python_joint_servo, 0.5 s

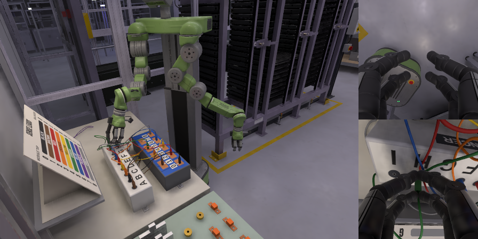R joints -28 10 51 51 20 -112 -15, 619 5 960, 42 -10 -90, 25 97 0, 0, tips 19 -5 146, 18 5 146, -18 7 146, -18 -8 147. L joints 105 -35 74 27 158 77 -99, 3 490 669, 0 1 -100, 89 47 0, 24, tips 18 20 146, 18 -20 147, -18 -20 147, -18 20 147. Torso joints 739. Base. Camera 1207 806 1586, -73 -47 -49, -51 86 -6
right.servo_j([-0.483, 0.168, 0.885, 0.896, 0.346, -1.952, -0.260])
right.gripper.move(0.000)
right.move_thumb(0.019, -0.005, 0.146)
right.move_index(0.018, 0.005, 0.146)
right.move_middle(-0.018, 0.007, 0.146)
right.move_ring(-0.018, -0.008, 0.147)
left.servo_j([1.830, -0.615, 1.293, 0.470, 2.764, 1.346, -1.726])
left.gripper.move(0.024)
left.move_thumb(0.018, 0.020, 0.146)
left.move_index(0.018, -0.020, 0.147)
left.move_middle(-0.018, -0.020, 0.147)
left.move_ring(-0.018, 0.020, 0.147)
torso.move(0.739)
base.move(0.000, 0.000, 0.000)

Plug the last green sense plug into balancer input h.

right.servo_j([-0.479, 0.174, 0.844, 0.879, 0.325, -1.898, -0.279])
right.move_thumb(0.019, 0.009, 0.138)
right.move_index(0.018, -0.017, 0.134)
right.move_middle(-0.018, -0.016, 0.135)
right.move_ring(-0.018, 0.016, 0.133)
left.servo_j([1.825, -0.619, 1.296, 0.472, 2.762, 1.347, -1.721])
left.gripper.move(0.023)
left.move_ring(-0.018, 0.019, 0.147)
